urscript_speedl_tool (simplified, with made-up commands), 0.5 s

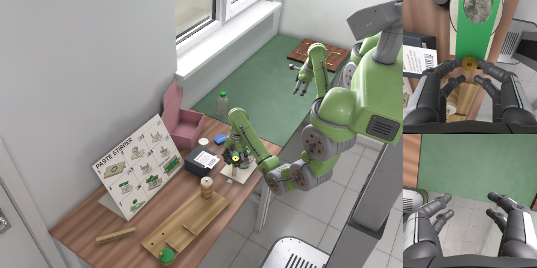R 501 1006 1491, -7 94 33, 28 -30 91, 66, tips 19 -41 147, 18 41 147, -18 41 147, -18 -41 146. L 151 1147 1102, 0 100 0, 89 0 -45, 25, tips 18 20 147, 18 -21 147, -18 -16 147, -18 16 147. Base. Camera 1275, 0 67 75, 100 0 0

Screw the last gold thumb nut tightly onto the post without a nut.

right: speedl(in_tool([0.000, 0.000, 0.000, 0.00, 0.00, 0.00]), a=5)
right: rq_move(121)
right: set_thumb([0.000, 0.000, 0.000])
right: set_index([0.000, 0.000, 0.000])
right: set_middle([0.000, 0.000, 0.000])
right: set_ring([0.000, 0.000, 0.000])
left: speedl(in_tool([0.018, -0.030, 0.000, 0.00, 0.00, 2.12]), a=5)
left: rq_move(242)
left: set_thumb([0.000, -0.063, -0.036])
left: set_index([0.000, 0.086, -0.057])
left: set_middle([0.000, 0.076, -0.050])
left: set_ring([0.000, -0.076, -0.051])
set_base([0.000, 0.000, 0.000])
